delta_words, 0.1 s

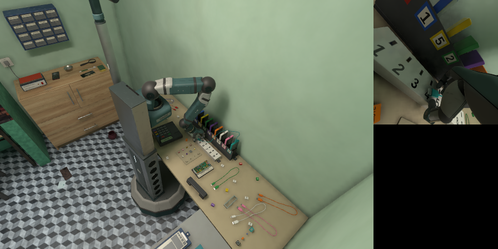R 120 1219 978, 13 95 -28, 90 0 43, 20, tips 17 22 107, 17 71 108, 6 43 74. Base. Camera 1249, 1 73 69, 100 -1 0

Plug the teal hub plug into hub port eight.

R away 1 tipaway 4 cw 5 tipleft 1 close 7t500505500i501495500m500500499 B500500500
